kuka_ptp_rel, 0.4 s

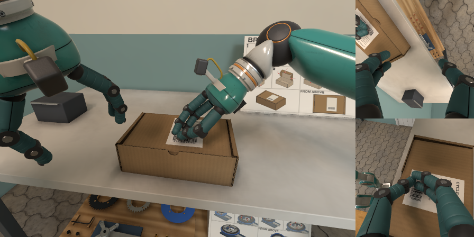R joints 49 35 -30 86 85 -76 36, 497 -52 876, 0 70 -71, 100 2 2, 0, tips 0 -6 144, 12 2 146, -12 5 145. L joints 60 45 -44 124 58 -100 22, 424 105 935, 30 -11 -95, -55 79 -27, 92, tips 0 55 145, 12 -54 147, -12 -54 147. Torso joints 481. Base. Head -6 27. Camera 199 -10 1065, 88 -10 -46, -11 -99 0

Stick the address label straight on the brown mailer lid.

R: PTP_REL {A1 -0.13, A2 -0.07, A3 -0.03, A4 -0.25, A5 -0.06, A6 0.16, A7 -0.38}
R: GRIP(0.2)
L: PTP_REL {A1 -0.61, A2 9.84, A3 3.11, A4 1.23, A5 9.87, A6 0.46, A7 -19.52}
L: GRIP(92.3)
